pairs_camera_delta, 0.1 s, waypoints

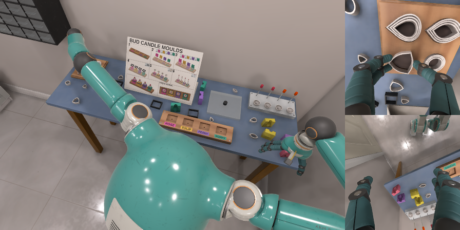R 408 169 765, -3 55 83, -77 -54 34, 126, tips 0 -75 146, 12 74 147, -12 74 147. L -500 -274 1231, -1 56 83, 24 -80 55, 42, tips 0 30 145, 12 -29 147, -12 -29 146. Base. Camera 929, 3 -56 -83

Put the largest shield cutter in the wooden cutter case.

R: position x=-1 y=+0 z=+1 | L: position x=+2 y=+0 z=+0 rotation rx=+0.1 ry=+0.1 rz=+0.0 grip=-15 thumb thumb_x=+0 thumb_y=-9 thumb_z=-2 index index_x=+0 index_y=+6 index_z=-1 middle middle_x=+0 middle_y=+5 middle_z=-1 | base forward=-1 left=+0 turn_left=+0.0
